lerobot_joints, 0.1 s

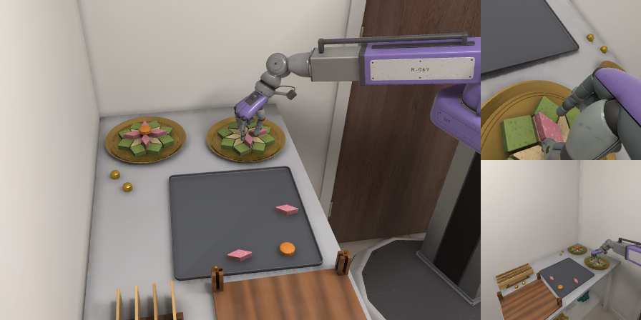R joints 48 78 118 34 -58 -64, 554 -413 875, 0 0 -100, 100 6 0, 14, tips 15 23 122, 15 72 123, 7 33 74, -8 29 70, -17 30 61. Torso joints 696. Camera 1209 662 1753, -40 -68 -61, -87 49 2
{"j1.pos": 47.9, "j2.pos": 78.4, "j3.pos": 118.4, "j4.pos": 33.7, "j5.pos": -58.1, "j6.pos": -64.4, "grip.pos": 15, "thumb_x.pos": 14.8, "thumb_y.pos": 23.4, "thumb_z.pos": 121.9, "index_x.pos": 15.4, "index_y.pos": 71.9, "index_z.pos": 122.8, "middle_x.pos": 7.0, "middle_y.pos": 32.5, "middle_z.pos": 73.9, "ring_x.pos": -8.1, "ring_y.pos": 28.9, "ring_z.pos": 69.9, "little_x.pos": -17.2, "little_y.pos": 30.2, "little_z.pos": 60.5, "t1.pos": 696.4}

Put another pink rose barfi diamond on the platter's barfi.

{"j1.pos": 45.4, "j2.pos": 79.7, "j3.pos": 101.6, "j4.pos": 33.5, "j5.pos": -59.8, "j6.pos": -64.5, "grip.pos": 17, "thumb_x.pos": 14.9, "thumb_y.pos": 23.2, "thumb_z.pos": 121.9, "index_x.pos": 15.4, "index_y.pos": 71.8, "index_z.pos": 122.8, "middle_x.pos": 6.0, "middle_y.pos": 35.5, "middle_z.pos": 84.9, "ring_x.pos": -8.1, "ring_y.pos": 29.9, "ring_z.pos": 72.9, "little_x.pos": -17.2, "little_y.pos": 31.2, "little_z.pos": 65.5, "t1.pos": 696.4}
